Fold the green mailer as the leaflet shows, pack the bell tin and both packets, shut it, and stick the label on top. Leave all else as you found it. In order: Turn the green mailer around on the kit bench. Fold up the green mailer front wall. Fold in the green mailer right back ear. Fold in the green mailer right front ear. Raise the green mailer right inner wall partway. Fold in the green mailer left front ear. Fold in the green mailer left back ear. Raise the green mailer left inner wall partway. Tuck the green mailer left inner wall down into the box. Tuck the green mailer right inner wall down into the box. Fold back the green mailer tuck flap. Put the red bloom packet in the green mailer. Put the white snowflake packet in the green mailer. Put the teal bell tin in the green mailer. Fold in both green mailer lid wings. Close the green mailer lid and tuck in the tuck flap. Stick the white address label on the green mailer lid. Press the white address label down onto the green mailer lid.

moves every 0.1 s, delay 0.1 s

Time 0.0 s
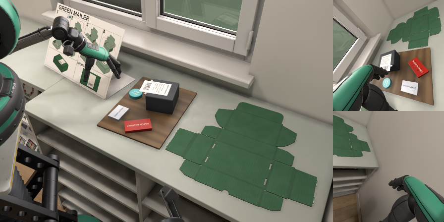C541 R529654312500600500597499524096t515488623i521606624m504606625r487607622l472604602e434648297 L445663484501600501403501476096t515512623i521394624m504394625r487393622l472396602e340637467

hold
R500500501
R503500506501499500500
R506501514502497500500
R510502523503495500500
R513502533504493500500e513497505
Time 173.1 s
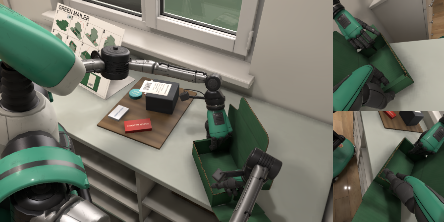C541 R552693374508595468480533592000t565596580i523580605m505584611r487578606l468569591e511636298 L541697435497599515477485596000t516460623i516442622m506455562r490457556l478458551e460640472

R489506515498499501500 L486506518
R487506518 L484506522500499501500
R487506519497499501500m500499500r500503501 L484506523500499501500
R489506517497499501500 L486506521
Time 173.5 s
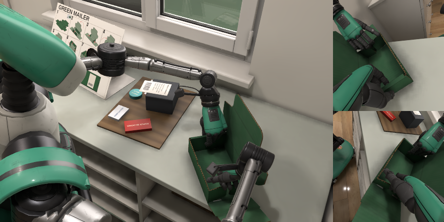C541 R548693381508595469480532592000t565596580i523580605m505585611r486577606l468569591e513637302 L536697441497599515475485596000t516459623i516440623m506454562r490457556l478458551e454640479

R491506512498499501500 L488506517500499501500e488499513
R494506507 L492506512
R496506503i501501501
L498506504501500501500t502478490
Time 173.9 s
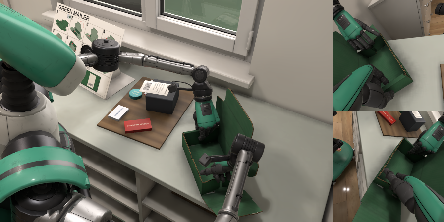C541 R545693386508595469479532592000t565596580i523580605m505584611r487579606l468569591e514637304 L532697446497599514474485596000t516459623i516440622m506454562r490457556l478458551e451640483

hold
hold
R500491498 L499508504
R500477498499500501500r500501500 L499509504
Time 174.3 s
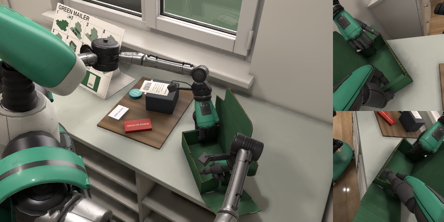C541 R545693386508595469479532592000t565596580i523580605m505584611r487579606l468569591e514637305 L532697446497599515474485595000t516459623i516440622m506454562r490457556l478458551e451640483

R502468497503503501500r500499499 L499510503
R503470494507506503500i499499500e496490486
R504475492510507505500i499499499e493492482
R505480492511508506500r500499500
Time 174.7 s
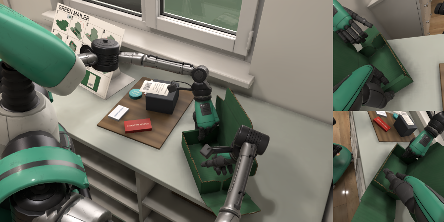C541 R545682384504596473482528594000t565596580i524581606m505584611r487579606l468569591e513634301 L532697446497599515474485595000t516459623i516441622m506454562r490457556l478458551e451640483

R505482491511508505500
R504484492510508505500
R503490495506505503500
R502497499502502501500
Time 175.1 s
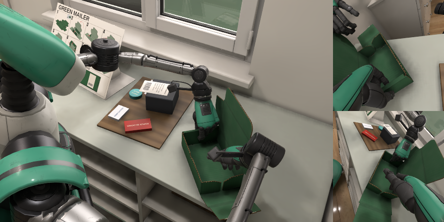C541 R546673381495599489492511599000t565596580i523580605m505584611r487578606l468569591e509633293 L532697446497599515474485595000t516459623i516441622m506454562r490457556l478458551e451640483

hold
hold
Rt502497501i500501502
Rt510479514i498506512m500491497r500495499l500499500
Rt506447533i495515519m500473486r501482494l501493497
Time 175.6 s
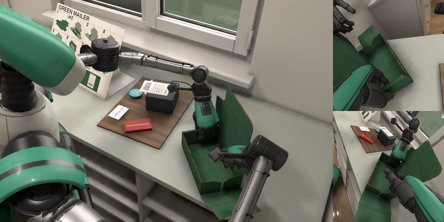C541 R546672381494599491493509599000t565596580i523580605m505584611r487578606l468569591e508633292 L532697446497599515474485595000t516459623i516441622m506454562r490457556l478458551e451640483

Rt480420542i494518516m501465472r502468479l506478487
Rt444413530i494514507m501472471r503469467l509473478
Rt450440513m501487481r502481471l512481475
Rt466469499i498505499m501496492l508493484
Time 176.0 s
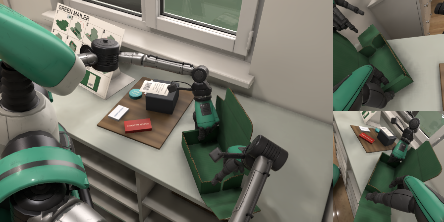C541 R546673381494599491493509599052t539507626i516602624m506547582r489544579l475544574e508633292 L532697446497599515474485595000t516459623i516441622m506454562r490457556l478458551e451640483

Rt487489497m500498495r501499494l503498491
Rt493496498m500498496r500499495l501499495
Rt496498499
Rr500500498
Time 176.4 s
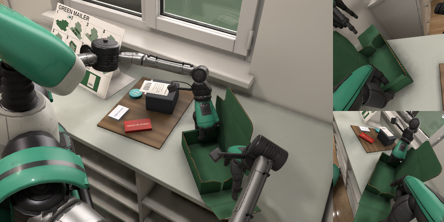C541 R546673381494599491493509599071t517489623i515605624m506544576r490541568l479539561e508633292 L532697446497599515474485595000t516459623i516441622m506454562r490457556l478458551e451640483

Rr500500499
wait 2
R502502494502504502500t500511502i500489502 Lt503478490i503518493
R502503486504508504500t500516502i500483502
R503503482505510505500t500516501i500484501
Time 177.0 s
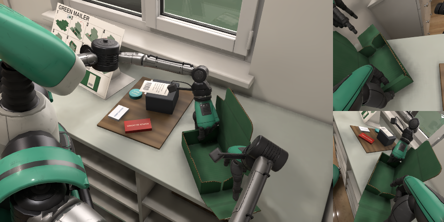C541 R546673379492599493497507600063t515493624i515599625m506543575r490540566l479539559e506633289 L532697446497599515474485595000t516459623i516441622m506454562r490457556l478458551e451640483

R503503482505510505500t500512500i500488500
R503504482505510505500t500511500i500490500
R503504482505510505500i500495500 L498510504
R503504482505510505500t500502500i500499500
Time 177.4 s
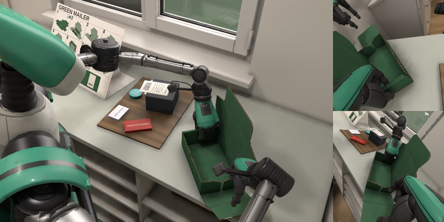C541 R547674372485599501510500600040t515508624i515584625m506543575r490540566l479539559e502633283 L532697446497599515474485595000t516459623i516441622m506454562r490457556l478458551e451640483

R503505482505510504500t500508499i501493499m500500499r500500499l500500499
R503507481505510504500t499500500i500498500m501500500r500500501l500500501
R503508479505510504500t500504500i500494500r501500500l501500500
R504509478505510504500t500498500i500503500r500500501l500500501
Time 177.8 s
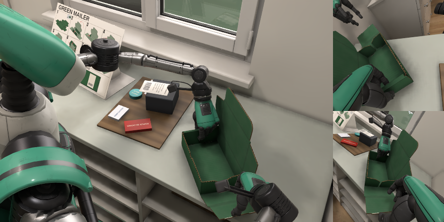C541 R548676364480597511525494597030t515516624i515578625m506543574r490540566l479539559e495632276 L532697446497599515474485595000t516459623i516441622m506454562r490457556l478458551e451640483

R504511477505510503500i500502500
R504512476505511503500m499500500
R503512477504510502500
R502508486502506501500
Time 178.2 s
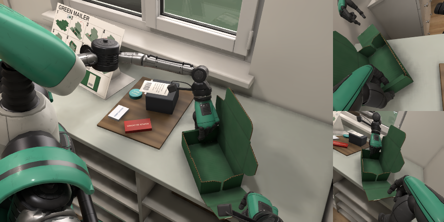C541 R549681353478595523542488590033t515514624i515580625m506543574r490540567l478539560e486628268 L532697446497599515474485595000t516459623i516441622m506454562r490457556l478458551e451640483

hold
R501501501
R501501501
R501504501
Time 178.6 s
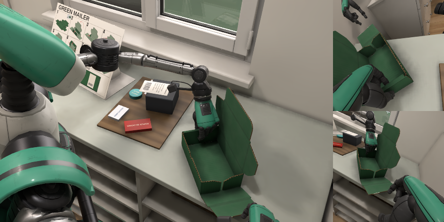C541 R549682351478594525545487588033t515514624i515580625m506543574r490540567l478539560e485628268 L532697446497599515474485595000t516459623i516441622m506454562r490457556l478458551e450640483

R501523502499501502500
R501541505499502504500
R499537515502502506500
R497519524505501506500
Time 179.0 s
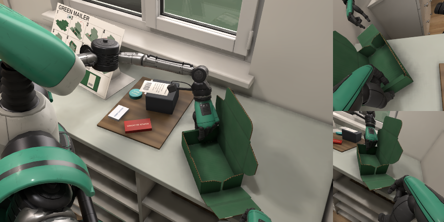C541 R549693352475593525547489588033t515514624i515580625m506543574r490540567l478539560e488632270 L532697446497599515474485595000t516459623i516441622m506454562r490457556l478458551e450640483

R495498528507499504500
R495485527507497500500
R495480527507495495500
R495480528506493492500
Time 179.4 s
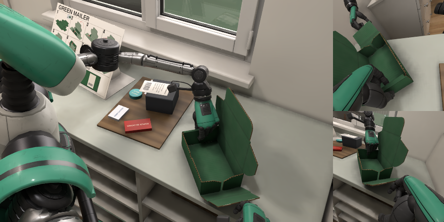C541 R547691363471590534545482587033t515514624i515580625m506543574r490540567l478539560e491634273 L532697446497599515474485595000t516459623i516441622m506454562r490457556l478458551e451640483

R495482529506492490500e507499505
R496485530507490489500 L499510503
R497489530508489488500
R497493528509489488500 Lt502476489i503515495
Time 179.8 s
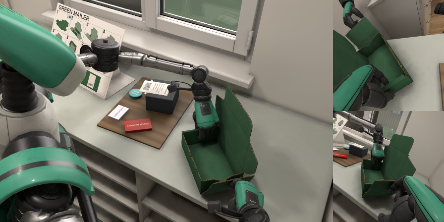C541 R545684376480590539529467590033t515514624i515580625m506543574r490540567l478539560e494636276 L532697446497599515474485595000t516460623i516442622m506455562r490457556l478458551e451640483

R498498525509488488500
R499502523509488488500
R500506521509488490500i500501500
R501508518507488491500i500502500
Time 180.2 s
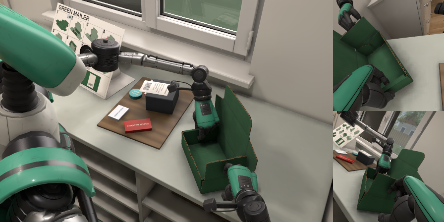C541 R544683385487587547509454588032t515514624i515579625m506543574r490540567l478539560e497639279 L532697446497599515474485595000t517460623i517441622m506454562r490457556l478458551e451640483

R500511518505487492500
R499512520504488493500i500506501
R498512522500492495500
R498511520495496496500i499506501
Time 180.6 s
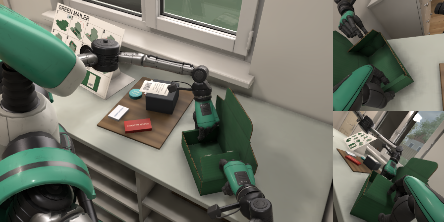C541 R544686393489584553488446583031t515514624i515577625m506543574r490540567l478539560e501646286 L532697446497599515474485595000t517460623i517441622m506454562r490457556l478458551e451640483

R499509511493498497500
R501506501493499498500
R502504495492500499500
R503504494490501499500i500498499
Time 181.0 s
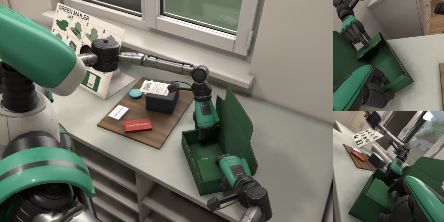C541 R544690397491588546481453586035t515514624i514584626m506543574r490540567l478539560e504647291 L532697446497599515474485595000t517459623i517441622m506454562r490457556l478458551e451640483

R503505494491500498500i501496499
R503506495492500498500i501495499
R502507497492500499500i501495500
R501507499492500499500e504493503
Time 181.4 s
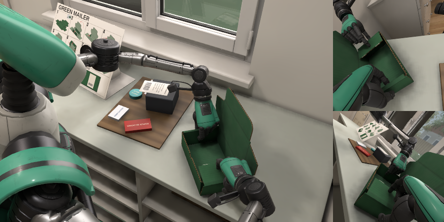C541 R545692394493594534481466592035t515513624i515585625m506543574r490540567l478539560e506644291 L532697446497599515474485595000t517459623i517441622m506454562r490457556l478458551e451640483

R501509499492500499500i501493500e504493504
R501510499492500499500i501491500
R501509498492500499500
R502509496492500498500i501489500
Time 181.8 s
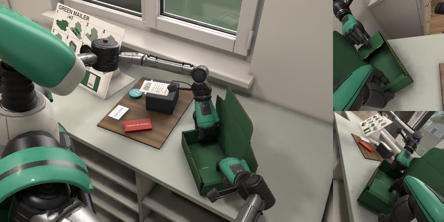C541 R545693393495596526480474594036t515513624i515586625m506543574r490540567l478539560e507642292 L532697446497599515474485595000t517459623i517441622m506454562r490457556l478458551e451640483

R502507495491500498500i501487500
R502507495491500499500i501485500
R502506496493500499500i501483500
Ri501482500
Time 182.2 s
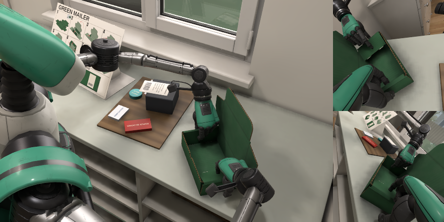C541 R545694392497599516480484597037t515513624i515588625m506543574r490540567l478539560e508640294 L532697446497599515474485595000t517459623i517441622m506454562r490457556l478458551e451640483

Ri501480500
Ri502479499 Lt503477489i502516494
Ri502478499
Ri502477498
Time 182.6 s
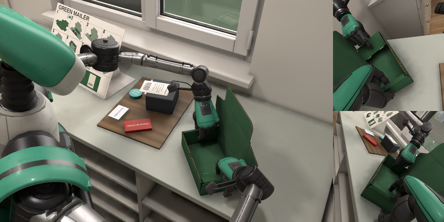C541 R545694392498599514479486597037t515513624i514587625m506543574r490540567l478539560e508640294 L532697446497599515474485595000t517459623i517441622m506454562r490457556l478458551e451640483

Ri502476498
Ri502475498
Ri502474497
Rt500502500i501491500
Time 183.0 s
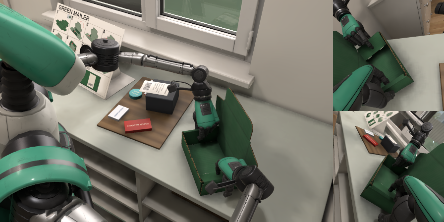C541 R545694392498599514479486597036t515513624i515586626m506543574r490540567l478539560e508640294 L532697446497599515474485595000t517459623i517441622m506454562r490457556l478458551e451640483

R502505495497500500500t500504500i500499500
R502504496496501500500i501500500
R502502499t500503500i500499500
R501502502498500500500t500503500i500498500
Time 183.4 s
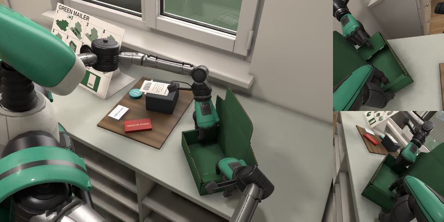C541 R545694391498599512480488597035t515516624i515591625m506543574r490540567l478539560e508639294 L532697446497599515474485595000t517459623i517441622m506454562r490457556l478458551e451640483

R501503503
R500503503t500502500
R500502504t500502500
R500501504
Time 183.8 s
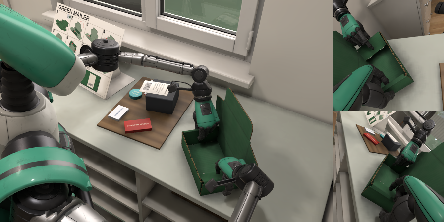C541 R545694392498599511480489597032t515519624i515590625m506543574r490540567l478539560e509639295 L532697446497599515474485595000t517459623i517441622m506454562r490457556l478458551e451640483

R500501504
R500501504t500502500
R500501505
R501501504t500502500
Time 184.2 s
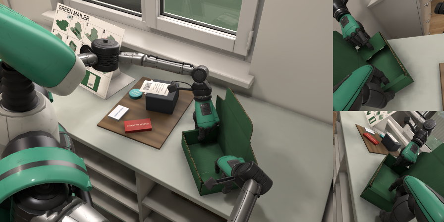C541 R544695394498599511480489597030t515521624i515589625m506543574r490540567l478539560e509640296 L532697446497599515474485595000t517459623i517441622m506454562r490457556l478458551e451640483

R501501504t500502500
R500501503t500502500
R500501503t500502500
R500502502501500501500t500502500
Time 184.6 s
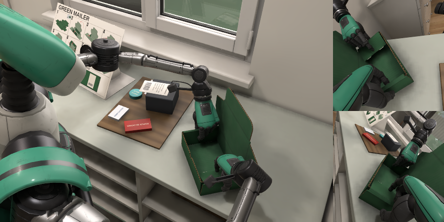C541 R544695395498599511480489597028t515523624i515589625m506543574r490540567l478539560e510640297 L532697446497599515474485595000t517459623i517441622m506454562r490457556l478458551e451640483

R500502502t500502500
R501502502t500502500
Rt500502500
R501501501500500500500t500502500
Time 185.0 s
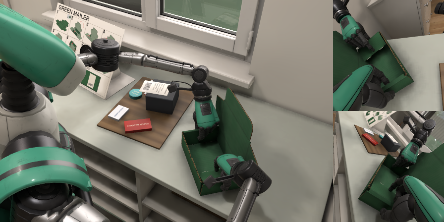C541 R544695395497599512480488597026t515525624i514589625m506543574r490540567l478539560e510640297 L532697446497599515474485595000t517459623i517441622m506454562r490457556l478458551e451640483

Rt500502500
Rt500502500
Rt500502500
R500500500499500500500t500499500
R500499499498500500500t501505499i501490501m500500499r500500498l501500499
R501499500497500499500m500500498l501500498
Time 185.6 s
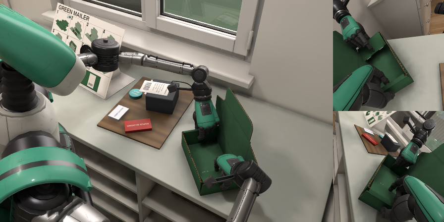C541 R544695395497599511480488597024t515527624i514589625m506543574r490540567l478539560e510640297 L532697446497599515474485595000t517459623i517441622m506454562r490457556l478458551e451640483

Rt500505499m500500497r500500497
R501501501498500500500l500501498
R501501500498500500500t500504499
R501501500500500500500
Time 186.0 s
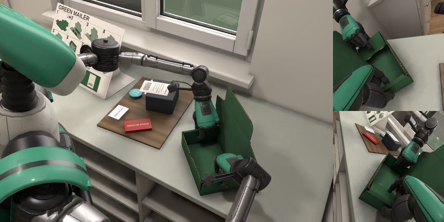C541 R544695395498600509480491598019t515529624i515585626m506543572r490540564l479539558e510640297 L532697446497599515474485595000t517459623i517441622m506454562r490457556l478458551e451640483

R501501500503500501500
R501500499506500502500
R501500498508500502500m500500499
R501501498509500502500t500504499i500495499
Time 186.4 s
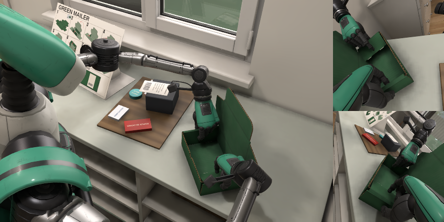C541 R544694395497599514480486597017t516530624i515583626m506543571r490540563l479540557e509641295 L532697446497599515474485595000t517459623i517441622m506454562r490457556l478458551e451640483

R501501499509500502500t500504499
R501501499509500502500t500505499i500496499
R501501499509500502500t501507499i500495500r500501499 Lt504477489
R501501500510500502500t501508499i500495500e496504495
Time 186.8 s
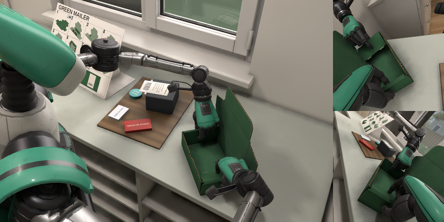C541 R544694394494597526481474595015t515531623i515580625m506543570r490540563l479540557e507643293 L532697446497599515474485595000t517459623i517441622m506454562r490457556l478458551e451640483

R501502500509500502500t501509498i500493500l500500499
R501502500508500502500t501510497i501492499m500500499r500500499
R501501500507500501500t501510497i501491499
R501501500505500501500r500500499
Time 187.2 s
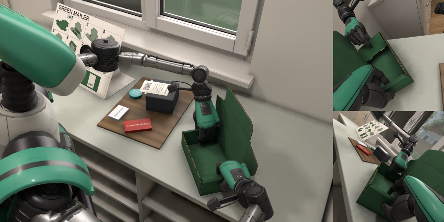C541 R544695394492592539482460590007t516536623i515575625m506543570r490541562l478540556e504646291 L532697446497599515474485595000t517460623i517441622m506454562r490457556l478458551e451640483

R501501501503500501500l501500499
Rt500508498i500494499m500500499
Rt500509498i500494499
hold
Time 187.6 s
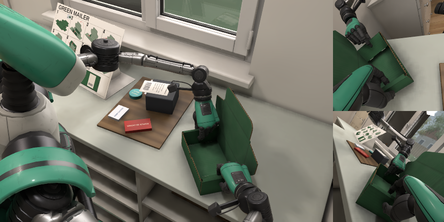C541 R545695394491590543482456588005t516538623i515573625m506543569r490541562l479540555e504647290 L532697446497599515474485595000t517460623i517441622m506454562r490457556l478458551e451640483

R500501501
Ri501494499
Rt501508498
hold
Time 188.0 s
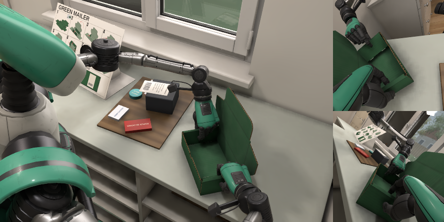C541 R545695394491590543482456588004t515539623i515573625m506543569r490541561l479540555e504647290 L532697446497599515474485595000t518460623i517441622m506454562r490457556l478458551e451640483

R500501502498500500500
R500501504493500499500
R499500505487500497500t501508497i500494499
R499500506484500497500t501510497i500493499r500500499
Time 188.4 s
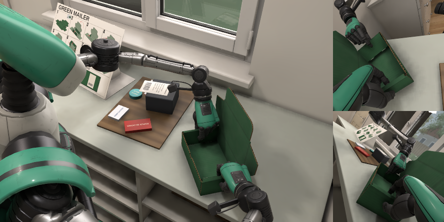C541 R545695394492592539482460590003t516539623i515572625m506543569r490541561l479540555e505646291 L532697446497599515474485595000t518460623i517441622m506454562r490457556l478458551e451640483

R499500506483500497500t502513495i501491498
R499500506484500497500t502515495i501490498
R500500505487500497500t502517494i501491498m500501499
R500499503496499499500t502517493i501492498r500501499l500500499
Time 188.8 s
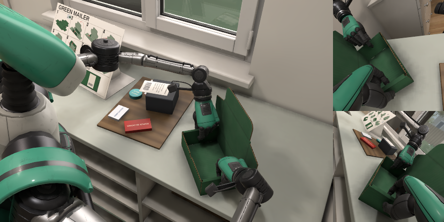C541 R544695394497599515480485597000t516540623i516567624m506543568r490541561l479540555e509640296 L532697446497599515474485595000t518460623i517441622m506454562r490457556l478458551e451640483

R500499502505500501500t502518493i501492498
R500501501509500502500t502519493i501490498
R500501501509500502500t502519492i502488497m500500499
R499501501509500502500t502519492i502487497r499500499l500501499
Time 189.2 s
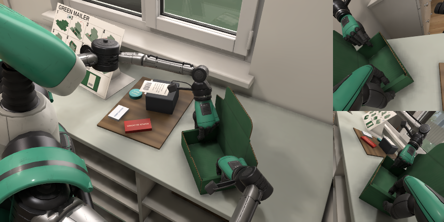C541 R545694394496598519480480596000t516542623i516566624m506544567r490542560l479540554e508641294 L532697447497599515474485595000t518460624i517442622m506454562r490457556l478458551e451640483

R500501501509500502500t502520491i502485496 L498510502
R500502501510499502500t503521490i502485495e496505496
R500501501510499502500t503521490i502483494m500500499r500501499
R500501502508500502500t503522490i502482494
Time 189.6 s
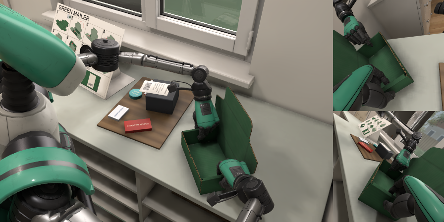C541 R545695394493594534480465592000t516544623i516566625m506544566r490542559l478541553e505644291 L532697447497599515474485595000t518460624i518442622m506454562r490457556l478458551e451640483

R500501502507500502500t503522489i503481493l501500499
R500501502506500502500t503523489i503480493m500501499r500500499
hold
Rt503523488i502479492r500500499
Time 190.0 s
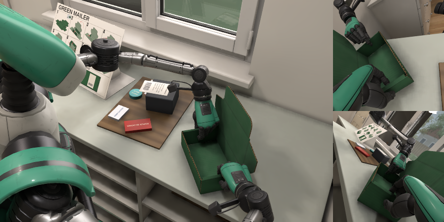C541 R545695394491590542482457588000t516546622i516565624m506544565r490542558l479541553e504646290 L532697447497599515474485595000t518460624i518442622m506454562r490457556l478458551e450640483

R499500504501500500500
Rt504525487i504477491m500500499r500501499l500501499
Rt504526486i504476490
R500500504499500500500t504524487m500500499r500501498
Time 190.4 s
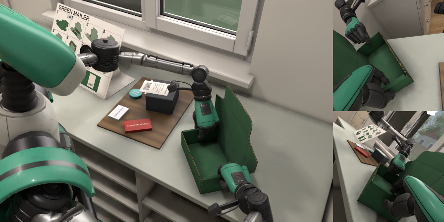C541 R545695394492590543482457588000t516546622i516565624m506545564r490543557l479541552e504646290 L532697447497599515474485595000t518460624i518442622m506454562r490457556l478458551e450640483

R499500505493500499500t504523488i504478491m500500499l500500499
R499500506487500498500t504522489i504479492
R499501507484500497500t504521489i504480492
R499502507484500497500i503481493
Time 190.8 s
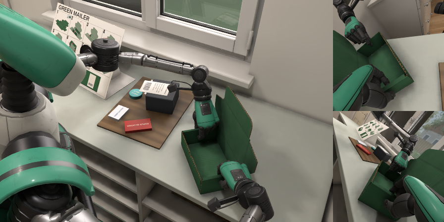C541 R545695394493594534481466592000t516545622i516564624m506545563r490543556l478542551e505644291 L532697447497599515474485595000t518460624i518442622m506454562r490457556l478458551e450640483

R499503507486500497500t503521490i502483494
R498504507488500498500
R498507507489500498500
R499510507490500498500i502486495
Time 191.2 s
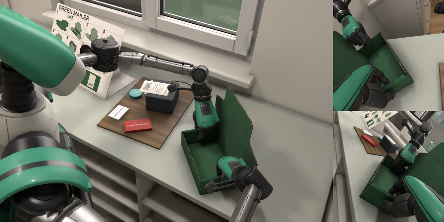C541 R545695394497599514480486597000t517543623i516562623m506545563r490543556l478542551e509640296 L532697447497599515474484595000t518460624i518442622m506454562r490457556l478458551e451640483

R499513507491499499500
R499515506492499499500t502524488i503484494e507497512
R499518506493500499500
R499520506495500500500
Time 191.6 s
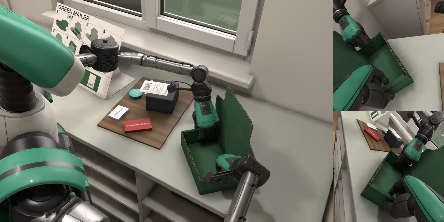C541 R545696395501600502480499598000t517542623i516560622m506545563r490543556l478542551e512637300 L532697447497599515474484595000t517460624i517442622m506454562r490457556l478458551e451640483

R499521505495500500500
R499519504495500500500i502488496
R499521504494500500500
R499523504494500500500
